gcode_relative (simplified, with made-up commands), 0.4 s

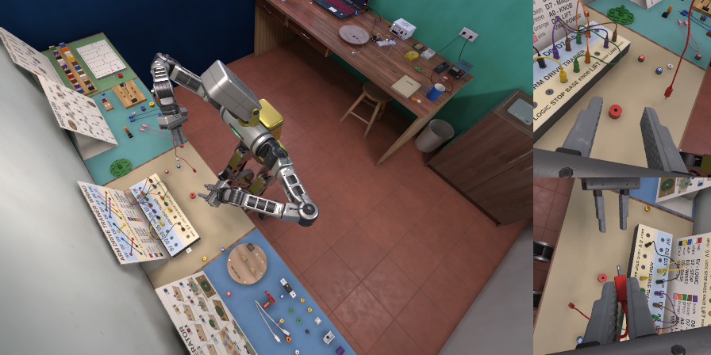R 368 -30 396, 19 53 -83, 83 36 42, 11. L 384 124 207, 35 -77 -54, -91 -42 1, 40. Base. Camera 515 620 1245, -34 -32 -88, -78 62 8

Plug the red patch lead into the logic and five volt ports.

T1 G91 G1 X18.8 Y27.0 Z55.2 A3.5 B-6.5 C-9.7 S0.0
